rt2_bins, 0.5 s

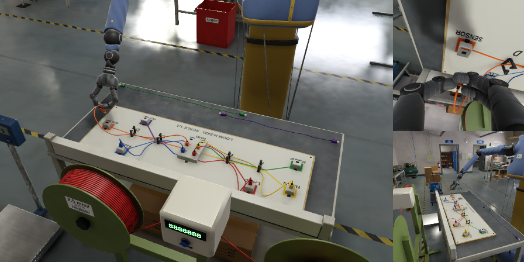R 628 -862 136, 62 -10 -78, 6 99 -8, 0, tips 0 -14 161, 15 -1 156, -15 16 162. Base. Camera 1975 -197 1184, -76 -10 -64, -13 99 0

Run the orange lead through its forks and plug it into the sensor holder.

0 126 129 104 137 125 118 255 128 123 133 128 132 130 128 131 131 128 128 128
